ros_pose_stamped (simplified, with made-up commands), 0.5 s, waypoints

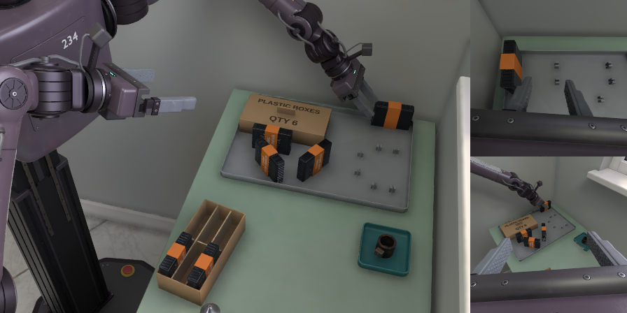R 327 65 478, 29 86 -42, 96 -26 13, 110. L 491 631 128, 66 21 -72, 27 -96 -3, 47. Base. Camera 832 -454 1052, -40 57 -72, 82 58 0
right_pose: {position: {x: 0.3269, y: 0.0648, z: 0.4782}, orientation: {x: -0.647, y: -0.541, z: -0.458, w: 0.282}}
right_gripper: {position: 0.1100}
left_pose: {position: {x: 0.4909, y: 0.6309, z: 0.1284}, orientation: {x: -0.920, y: -0.121, z: -0.366, w: 0.065}}
left_gripper: {position: 0.0468}
base: {forward: 0.0000, left: 0.0000, turn_left: 0.000}

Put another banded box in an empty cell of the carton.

right_pose: {position: {x: 0.3267, y: 0.0646, z: 0.4782}, orientation: {x: -0.647, y: -0.541, z: -0.457, w: 0.282}}
left_pose: {position: {x: 0.5092, y: 0.7139, z: 0.1120}, orientation: {x: -0.896, y: -0.224, z: -0.372, w: 0.094}}
base: {forward: 0.0001, left: 0.0000, turn_left: 0.000}
